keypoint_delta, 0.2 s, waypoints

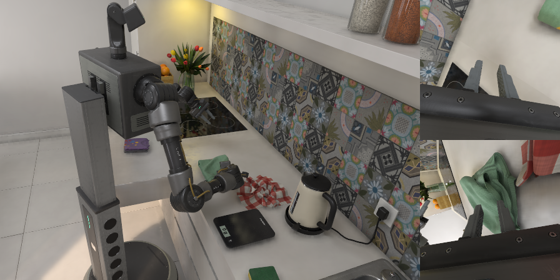R 124 909 1268, -3 55 83, 19 82 -54, 26. L 49 787 1602, 71 71 1, -61 61 -50, 28. Base. Camera 1323, 3 50 87, 100 -6 0

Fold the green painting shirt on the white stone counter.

R506491483500500500499500500 L500500500 B500500500
